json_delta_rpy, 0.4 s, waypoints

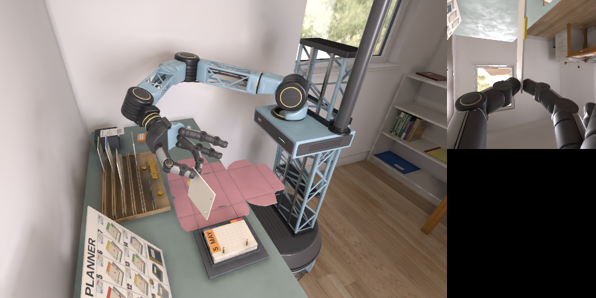R 606 340 298, -41 82 -41, -90 -42 7, 0, tips 0 -14 176, 30 115 165, 0 9 178, -30 115 165. Base. Camera 728 865 717, -31 -78 -55, -94 35 3

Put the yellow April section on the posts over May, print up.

{"arm": {"position": {"x": -15.8, "y": 55.0, "z": -4.4}, "rotation": {"roll": 6.5, "pitch": 1.3, "yaw": 1.1}, "thumb": {"thumb_x": 0.0, "thumb_y": 2.5, "thumb_z": -1.3}, "index": {"index_x": 0.0, "index_y": 0.5, "index_z": -0.4}, "middle": {"middle_x": 0.0, "middle_y": -3.8, "middle_z": -1.4}, "ring": {"ring_x": 0.0, "ring_y": -0.9, "ring_z": 0.2}}}
